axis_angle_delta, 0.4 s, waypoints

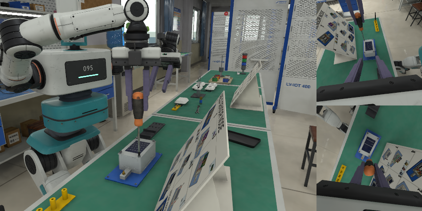R 532 -123 230, 1 0 -100, 84 54 1, 33. L 430 108 229, 20 -68 -71, -96 -29 0, 46. Base. Camera 959 -607 427, -57 77 -29, 81 59 1

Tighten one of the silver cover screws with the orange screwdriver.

right position: 0.1 0.0 -0.2; rotation: 0.00 0.00 -1.00 54.7; gripper: 0.0
left position: 0.0 0.0 0.0
